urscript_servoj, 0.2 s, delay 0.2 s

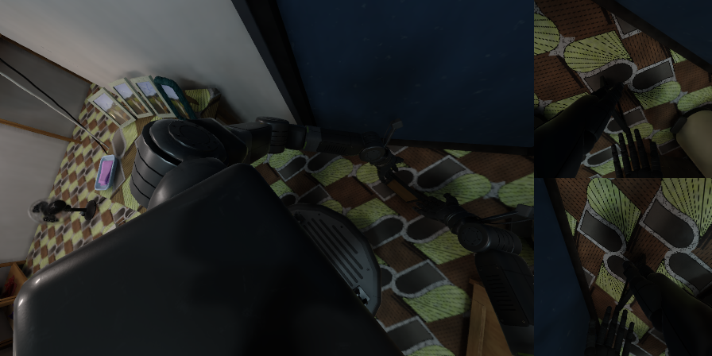R joints 52 27 -67 73 61 -31 129, 513 -20 257, 22 93 -29, 4 -30 -95, 29, tips 55 104 74, 27 143 97, 5 153 103, -17 145 98, -40 123 85. L joints 50 26 -64 73 60 -33 127, 514 19 257, 22 -93 -29, -4 -31 95, 29, tips 56 -104 74, 26 -144 97, 5 -153 102, -17 -142 101, -40 -123 85. Torso joints 16. Base. Head 55 60. Camera 259 55 1001, -17 41 -90, 72 -57 -40
servoj([0.8994, 0.4662, -1.1743, 1.2825, 1.0696, -0.5337, 2.2490]) # right
rq_move(177) # right
set_thumb([0.055, 0.104, 0.074]) # right
set_index([0.027, 0.143, 0.097]) # right
set_middle([0.005, 0.153, 0.103]) # right
set_ring([-0.017, 0.145, 0.098]) # right
set_little([-0.040, 0.123, 0.085]) # right
servoj([0.8667, 0.4480, -1.1113, 1.2799, 1.0432, -0.5681, 2.2247]) # left
rq_move(177) # left
set_thumb([0.056, -0.104, 0.074]) # left
set_index([0.026, -0.144, 0.097]) # left
set_middle([0.005, -0.153, 0.102]) # left
set_ring([-0.017, -0.142, 0.101]) # left
set_little([-0.040, -0.123, 0.085]) # left
set_torso([0.016])
set_base([0.000, 0.000, 0.0000])
set_head([0.9608, 1.0473])

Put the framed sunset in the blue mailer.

servoj([0.9092, 0.4551, -1.1731, 1.2544, 1.1446, -0.5174, 2.1845]) # right
rq_move(217) # right
set_thumb([0.056, 0.104, 0.074]) # right
set_middle([0.003, 0.144, 0.111]) # right
servoj([0.8749, 0.4381, -1.1088, 1.2533, 1.1163, -0.5506, 2.1627]) # left
rq_move(217) # left
set_index([0.027, -0.143, 0.097]) # left
set_middle([0.002, -0.143, 0.112]) # left
set_ring([-0.017, -0.145, 0.098]) # left
set_base([0.000, 0.000, -0.0001])
